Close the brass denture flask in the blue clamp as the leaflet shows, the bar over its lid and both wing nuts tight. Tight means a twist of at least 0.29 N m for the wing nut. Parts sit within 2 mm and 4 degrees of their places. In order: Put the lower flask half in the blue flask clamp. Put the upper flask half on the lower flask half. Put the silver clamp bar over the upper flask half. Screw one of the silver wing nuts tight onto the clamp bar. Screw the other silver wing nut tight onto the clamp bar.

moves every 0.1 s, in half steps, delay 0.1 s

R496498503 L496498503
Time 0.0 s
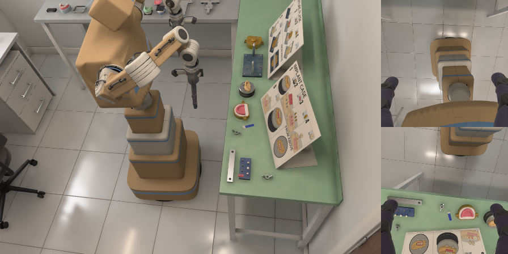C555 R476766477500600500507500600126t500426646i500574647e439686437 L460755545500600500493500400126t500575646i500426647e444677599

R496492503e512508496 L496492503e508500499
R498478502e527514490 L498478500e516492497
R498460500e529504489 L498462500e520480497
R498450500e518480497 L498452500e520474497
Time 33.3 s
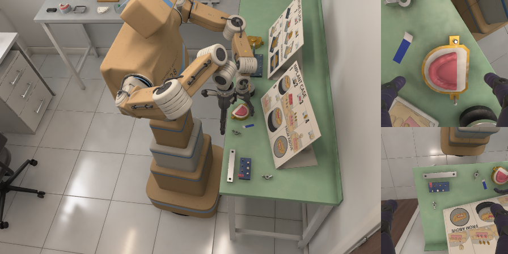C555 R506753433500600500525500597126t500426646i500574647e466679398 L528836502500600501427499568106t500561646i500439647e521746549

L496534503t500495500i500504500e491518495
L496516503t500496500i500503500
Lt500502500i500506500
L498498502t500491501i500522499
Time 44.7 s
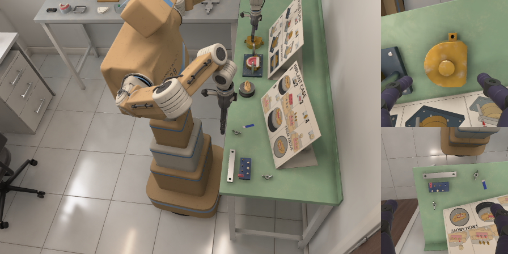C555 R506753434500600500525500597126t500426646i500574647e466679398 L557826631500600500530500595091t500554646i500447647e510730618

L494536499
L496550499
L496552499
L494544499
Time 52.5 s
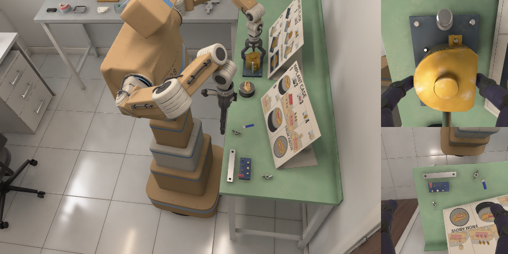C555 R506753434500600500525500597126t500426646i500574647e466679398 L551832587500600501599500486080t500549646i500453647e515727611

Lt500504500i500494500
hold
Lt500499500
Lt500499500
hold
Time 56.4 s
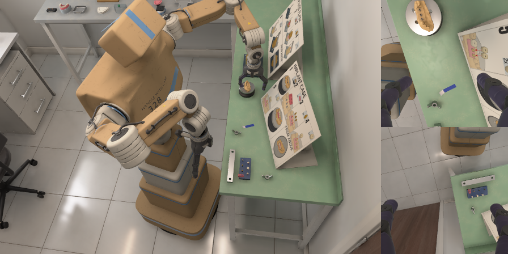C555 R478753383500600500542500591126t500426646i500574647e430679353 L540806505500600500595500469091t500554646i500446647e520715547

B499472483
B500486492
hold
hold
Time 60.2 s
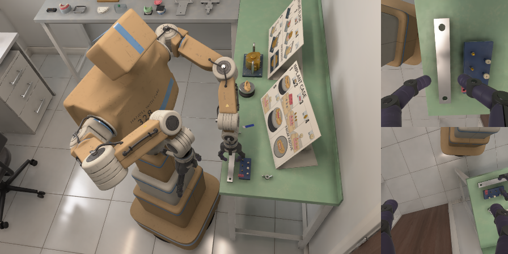C555 R471753372500600500545500589126t500426646i500574647e424679346 L509830427500600500599500485036t500527646i500473646e507733473

L498550502t500498499i500504499
L498552502t500501501i500499501
L496544503498502500500t500503501
L499530504
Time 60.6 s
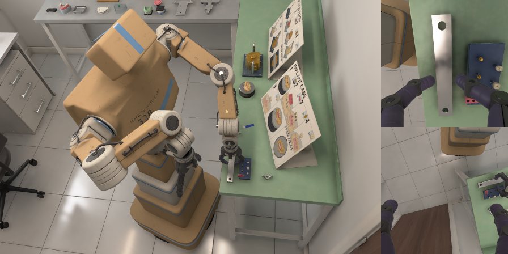C555 R471753372500600500545500589126t500426646i500574647e424679346 L509841426500600500599500485030t500525646i500477646e503740471

hold
L498502502
hold
Li500499500
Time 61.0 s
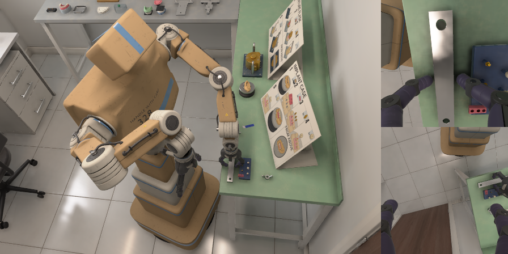C555 R471753372500600500545500589126t500426646i500574647e424679346 L509843426500600500599500484033t500525646i500476646e503742471

Lt500495500i500504500
hold
hold
Lt500495500i500504500
Lt500495500i500504500
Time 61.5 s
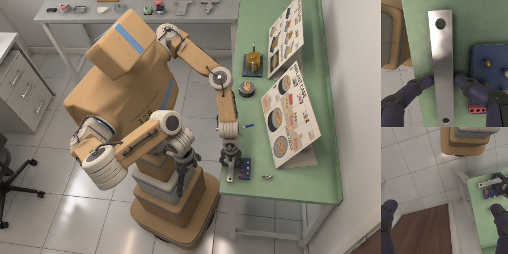C555 R471753372500600500545500589126t500426646i500574647e424679346 L509843426500600500599500484025t500521646i500479646e503742471

Lt500495500i500504500
Lt500495498i500508497
Lt500484493i500524490
Lt500474486i500538479
Lt500472485i500540476
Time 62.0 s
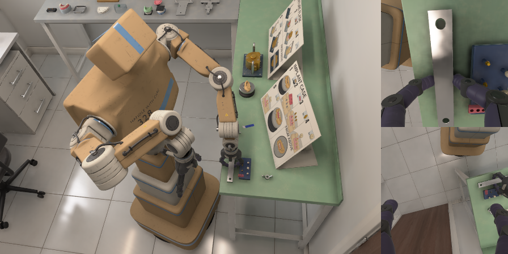C555 R471753372500600500545500589126t500426646i500574647e424679346 L509844426500600500599500484019t500517645i500481646e503742471

Li500540477
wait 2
L497474505
L497446505
L500414502
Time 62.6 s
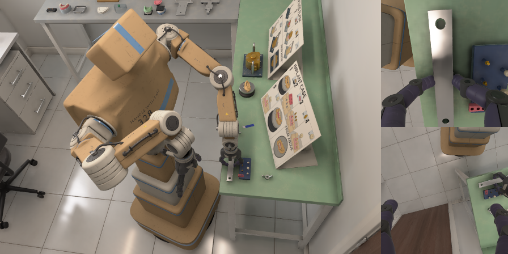C555 R471753372500600500545500589126t500426646i500574647e424679346 L509839426500600500599500484019t500517645i500481646e505739472

L499390506
L501380516
L505386532
Re505500503 L512412559e533430551
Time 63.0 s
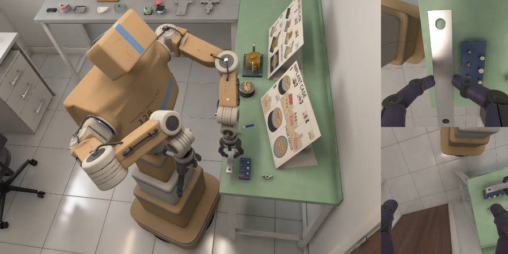C555 R471753372500600500545500589126t500426646i500574647e424679346 L509817429501600499599499484019t500517645i500481646e512724478

L518436584e536434571
L521462606e536456587
L522482614
L524494614
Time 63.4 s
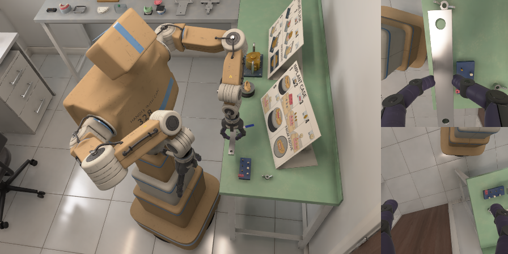C555 R471753372500600500545500589126t500426646i500574647e424678346 L514809449501600499599499484019t500517645i500481646e519715497

L525496616502500502500
L522496614
L522496610
L522494610
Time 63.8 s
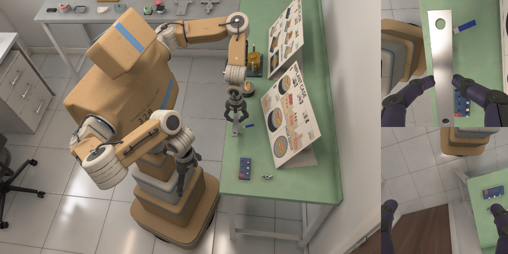C555 R471753372500600500545500589126t500426646i500574647e424678346 L519809472500600499599500484019t500517645i500481646e522714520

L522494610e486496604
L522496612
L522496610
L522494610
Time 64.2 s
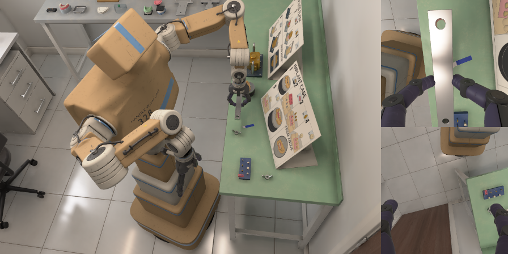C555 R471753372500600500545500589126t500426646i500574647e424679346 L524809495500600499599500484019t500517645i500481646e518714542

L522494612
L521494608
L521494606
L521494608
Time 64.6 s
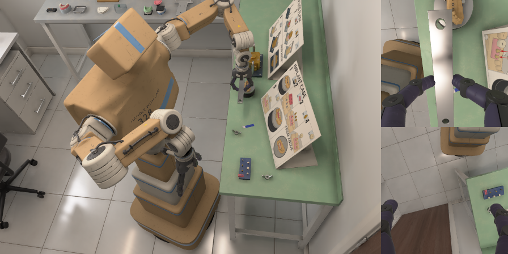C555 R471753373500600500545500589126t500426646i500574647e424679346 L529809519499600499599500484019t500517645i500481646e507717562

L521494608
L521496608
L523494608
L524494610
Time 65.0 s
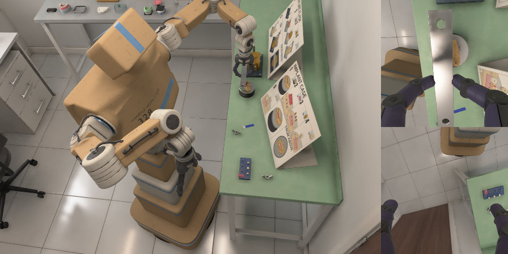C555 R471753372500600500545500589126t500426646i500574647e424679346 L534809542499600499599501484019t500517645i500481646e496721573

L522494610
L521494608504500497500
L522494610
L524492610
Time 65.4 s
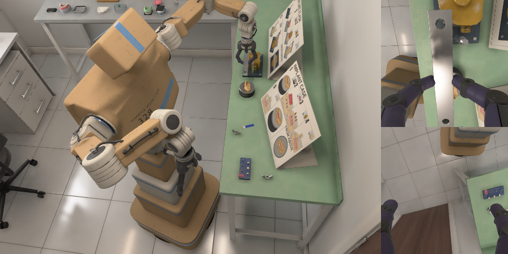C555 R471753372500600500545500589126t500426646i500574647e424679346 L539810565500600500599500484019t500517645i500481646e491723578

L524494610
L523494606
L520496598
L518504574
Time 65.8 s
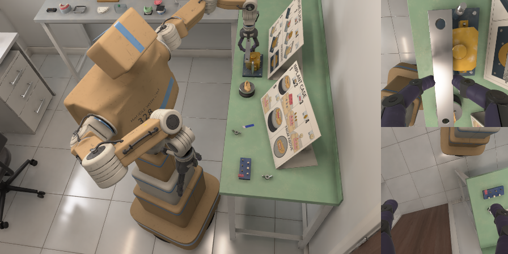C555 R471753373500600500545500589126t500426646i500574647e423679346 L544810588500600499599500485019t500517645i500481646e495723574

L511514543
L505510519
hold
L498494498
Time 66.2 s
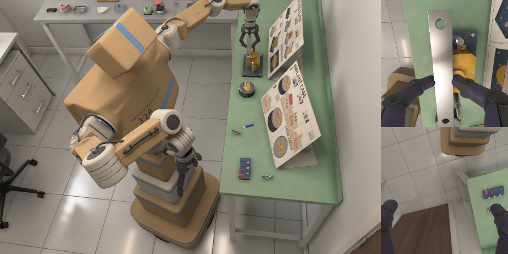C555 R471753372500600500545500589126t500426646i500574647e423679346 L546813594500600500599500484019t500517645i500481646e500724570

hold
L499494494
L509494480
L519496469502500502500
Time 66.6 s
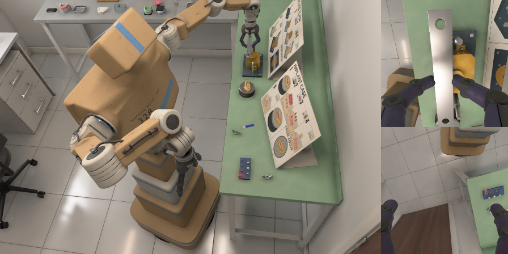C555 R471753373500600500545500589126t500426646i500574647e423679346 L547813593500600501599500484019t500517645i500481646e500724570

L523502464
L519504469500500502500
L507502481
L499496492
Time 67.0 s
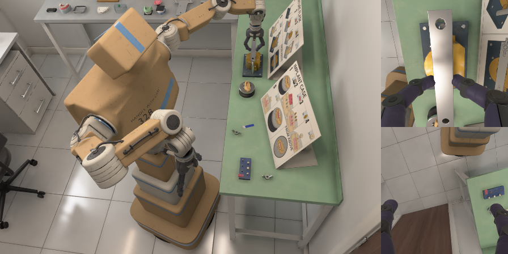C555 R471753372500600500545500589126t500426646i500574647e423679346 L552815587499600501599502484019t500517645i500481646e506725564

hold
hold
hold
hold
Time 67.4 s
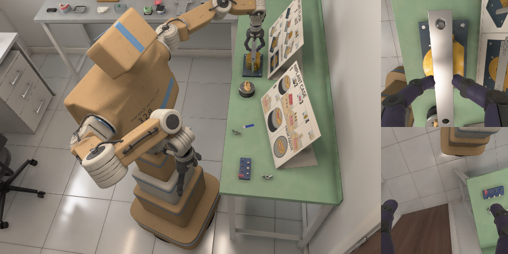C555 R471753372500600500545500589126t500426646i500574647e423679346 L552815587499600501599501484019t500517645i500481646e506725564

L495492495
L493490493
hold
L493492495
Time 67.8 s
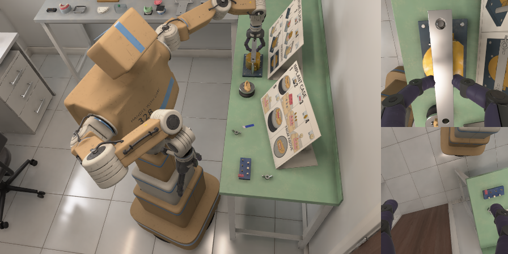C555 R471753372500600500545500589126t500426646i500574647e423679346 L552814586499600501599501484019t500517645i500481646e505725565

hold
hold
L494498499
L494504501
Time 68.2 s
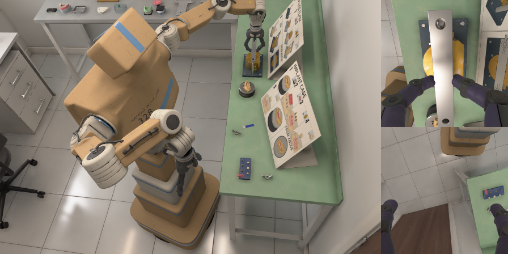C555 R471753372500600500545500589126t500426646i500574647e423679346 L551815586499600501599501484019t500517645i500481646e505725565

L494506503
L496504501
L496504501
hold
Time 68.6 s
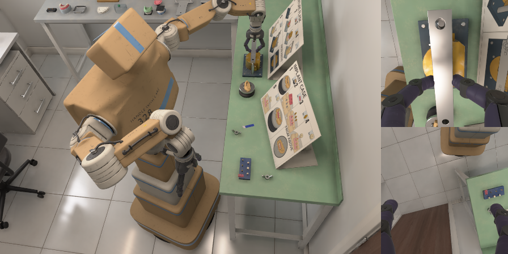C555 R471753372500600500545500589126t500426646i500574647e424679346 L551816586499600501599501484019t500517645i500481646e506726564

hold
hold
L496494501t500474487
L496488501
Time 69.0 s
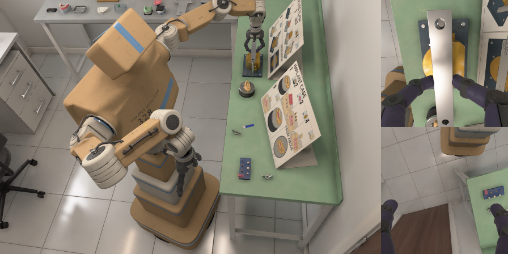C555 R471753372500600500545500589126t500426646i500574647e424679347 L551816586499600501599501484019t500517645i500481646e506726564

Li500541476
L495488497
hold
hold
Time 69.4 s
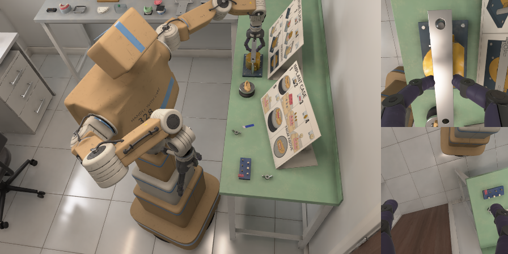C555 R471753372500600500545500589126t500426646i500574647e423679346 L552815587499600501599501484019t500517645i500481646e505726564

L495498497
L495502497
L496504499
L496502499
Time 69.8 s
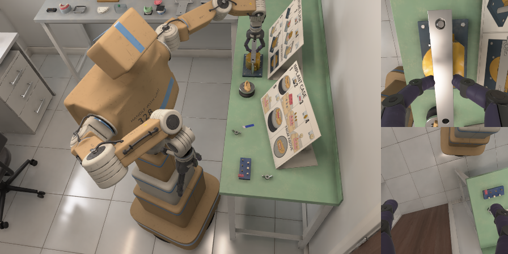C555 R471753372500600500545500589126t500426646i500574647e423679346 L552817587499600501599501484019t500517645i500481646e506726564

hold
L493494497
L493494497
hold
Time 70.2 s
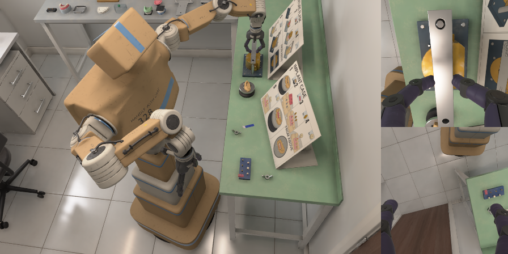C555 R471753372500600500545500589126t500426646i500574647e423679346 L552817587499600501599501484019t500517645i500481646e506727564

hold
hold
L495502497
L495512497
L496518499
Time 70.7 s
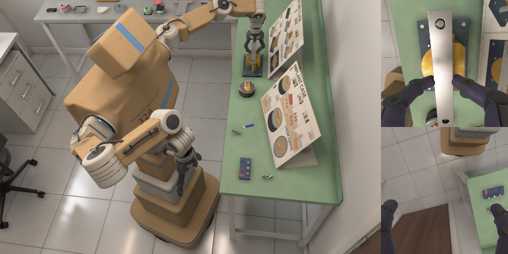C555 R471753372500600500545500589126t500426646i500574647e423679346 L552819587499600501599501484019t500517645i500481646e506728563

L494516499
L495512497
L495508497
L495502497
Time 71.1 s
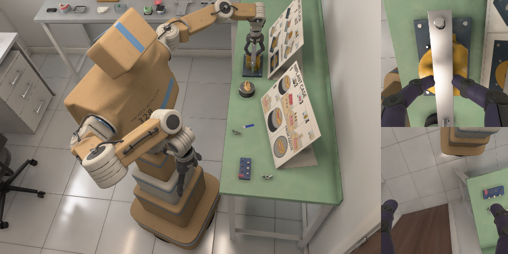C555 R471753372500600500545500589126t500426646i500574647e423679346 L552823587499600501599502484019t500517645i500481646e507730562

hold
hold
L496500499t500480491i500532484
Lt500493497i500512496
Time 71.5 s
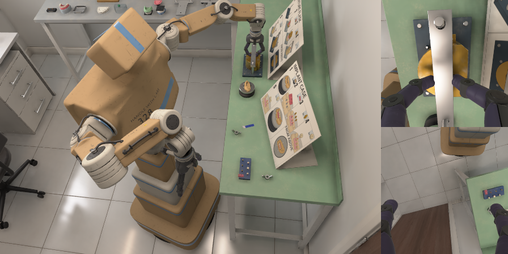C555 R471753372500600500545500589126t500426646i500574647e424679346 L552824587499600501599501485019t500517645i500481646e507731562

Lt500501500i500499500
Lt500503500i500497500
Lt500505500i500495500
Lt500508500i500494500
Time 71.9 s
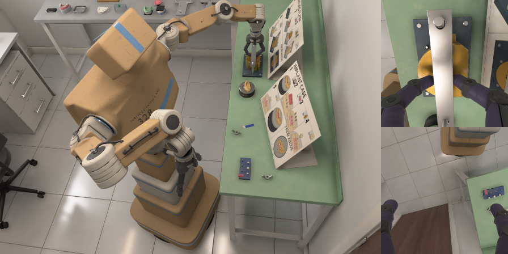C555 R471753372500600500545500589126t500426646i500574647e424679346 L552824587499600501599501484026t500520645i500478646e507731561

Lt500507501
L493494497t500504501
L493492497i500499501
L495474497500500498500
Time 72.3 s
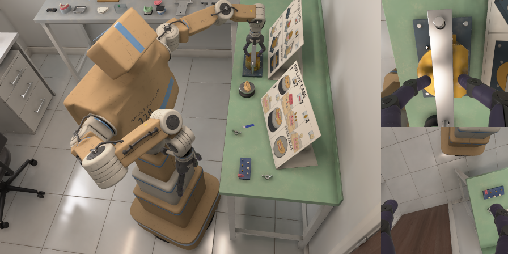C555 R471753372500600500545500589126t500426646i500574647e424679346 L552824587499600501599501484037t500527646i500473646e507731562

L495454493
L494434475
L495428454498500498500
L494442428
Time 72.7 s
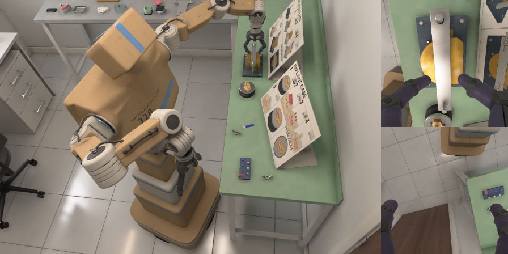C555 R471753372500600500545500589126t500426646i500574647e424679346 L552812582501600501599499484037t500527646i500473647e502723568

L496466410
L496482399
L497488395e514488486
L498492397e523490478
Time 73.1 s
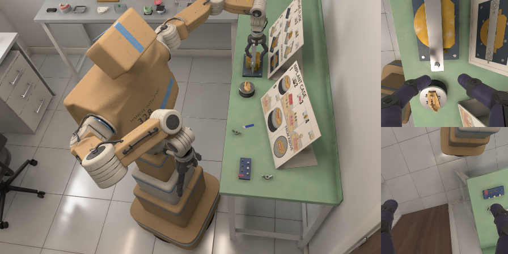C555 R471753372500600500545500589126t500426646i500574647e424679346 L552808562501600501599499484037t500527646i500473647e501721569

L498492397e528492473
L496492397e529492469
L497490395
L496492401
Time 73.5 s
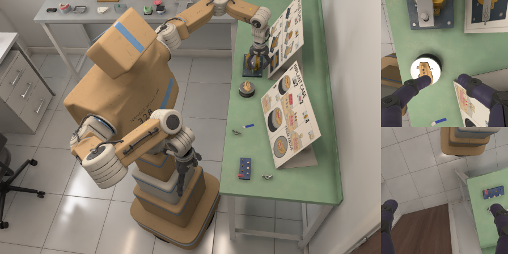C555 R471753372500600500545500589126t500426646i500574647e424679346 L552807541501600501599499484037t500527646i500473647e507719563

L496492410e533486452
L496492428
L498492448
L496496474
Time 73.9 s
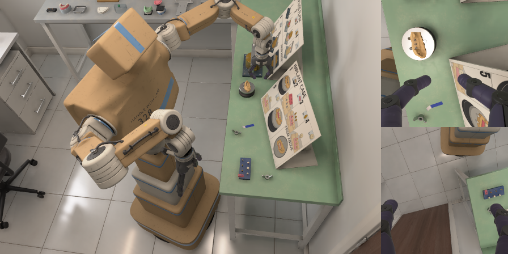C555 R471753372500600500545500589126t500426646i500574647e424679346 L552806526500600501599500485037t500527646i500473647e512717555

L496496490
hold
hold
hold
hold
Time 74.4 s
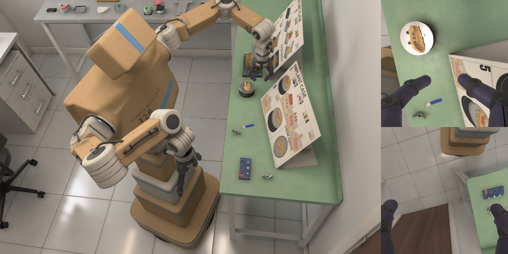C555 R471753372500600500545500589126t500426646i500574647e424679346 L552806524500600500599500484037t500527646i500473647e512717555

L498498500
hold
hold
hold
B502496495
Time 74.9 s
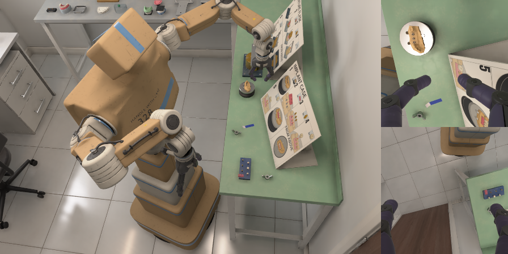C555 R471753372500600500545500589126t500426646i500574647e424679346 L552806525500600500599500484037t500527646i500473647e512717555

B506486481
B512472463
B516462450
B517458445
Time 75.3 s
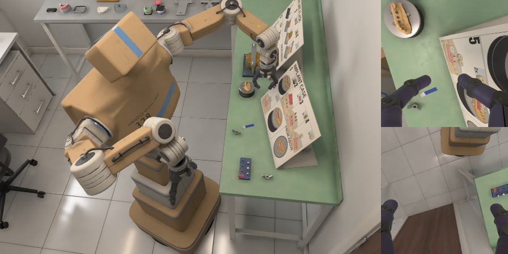C555 R462753356500600500553500585126t500426646i500574647e412679334 L557806500500600500597500475037t500527646i500473647e520717533

B516461448
B513469459
B507483477
L500500512
